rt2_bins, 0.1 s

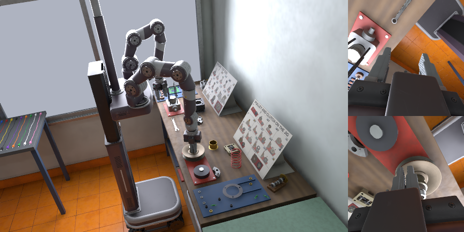R 315 -357 123, -1 0 -100, -90 43 1, 7. L 236 189 219, 1 -1 -100, -87 -50 0, 57. Base. Camera 42 -1646 1188, 12 84 -53, 97 -21 -11

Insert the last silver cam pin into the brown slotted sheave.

0 126 130 137 132 129 116 234 128 127 128 128 128 128 99 128 128 128
